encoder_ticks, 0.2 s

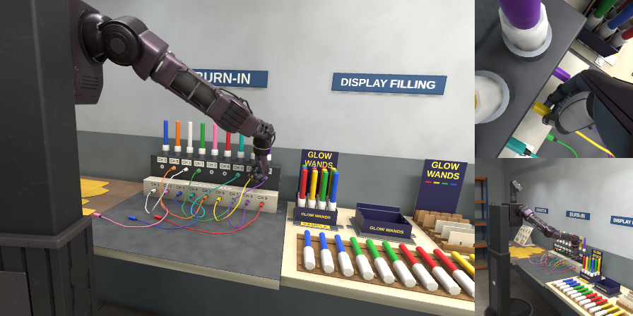R joints 24 54 -18 52 63 -72 86, 448 -493 130, 30 60 -74, -15 -73 -66, 4, tips 12 31 104, 20 48 106, 5 46 105, -8 34 50, -18 33 45. Torso joints 800. Base. Camera -577 -446 421, 98 1 -20, 3 -100 5
2325,2665,1843,2643,2768,1234,3023,4,12,31,104,20,48,106,5,46,105,-8,34,50,-18,33,45,800,0,0,2048

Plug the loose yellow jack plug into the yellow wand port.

2371,2646,1831,2602,2753,1233,3008,0,22,76,68,13,20,90,3,21,88,-8,35,48,-18,34,43,800,0,0,2048
